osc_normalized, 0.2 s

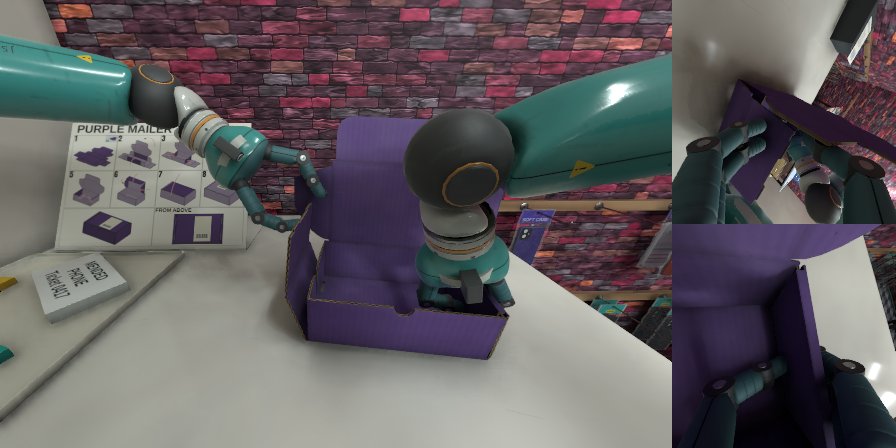R 454 -153 22, 32 -35 -88, -13 -94 33, 1, tips 0 -4 138, 12 15 147, -12 14 147. L 512 72 146, -2 -80 -61, 39 -56 73, 39, tips 0 29 146, 12 -27 147, -12 -28 146. Base. Camera 200 6 251, 92 6 -39, 7 -100 0

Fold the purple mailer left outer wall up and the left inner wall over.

[0.000, 0.000, 0.000, 0.000, 0.000, 0.000, 1.00, 0.000, 0.000, 0.000, 0.000, 0.000, 0.000, 0.000, 0.000, 0.000, -0.094, -0.039, -0.004, -0.106, -0.182, -0.082, 0.38, 0.000, 0.000, 0.000, 0.000, 0.000, 0.000, 0.000, 0.000, 0.000, 0.000, 0.000, 0.000]
